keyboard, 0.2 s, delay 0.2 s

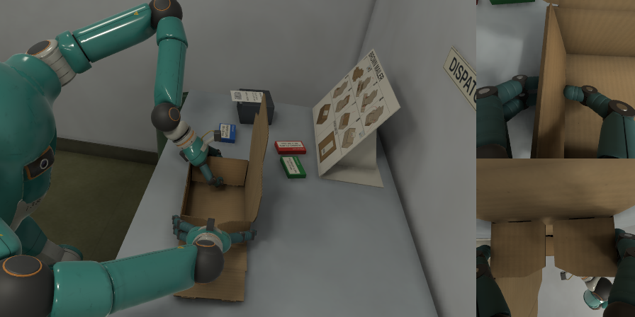R 22 694 690, 6 50 86, -100 1 6, 126, tips 0 -93 133, 12 81 142, -12 85 139. L 42 715 902, 67 74 0, 0 0 -100, 20, tips 0 18 129, 12 -19 130, -12 -19 129. Base. Camera 1537, 7 58 81, 99 -12 0

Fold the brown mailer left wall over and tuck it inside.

R> thumb 0 -2 -1 index 0 2 0 middle 0 2 0 L> x16 thumb 0 -1 -1 middle 0 0 -1
